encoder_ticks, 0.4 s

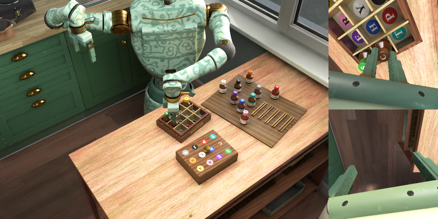R joints 165 78 -114 115 -132 160 -161, 362 -393 329, -1 1 -100, 74 67 0, 110. L joints 105 2 -98 66 126 -101 1, 566 -20 86, -1 1 -100, 100 -9 -1, 21. Torso joints 222. Base. Camera 1656 -99 1237, -71 2 -71, 7 100 -4
3920,2931,754,3357,548,3867,220,110,3247,2069,930,2804,3486,898,2054,21,222,0,0,2048

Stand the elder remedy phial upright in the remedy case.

3919,2931,754,3357,548,3867,221,110,3244,2072,930,2810,3477,906,2054,31,222,0,0,2048
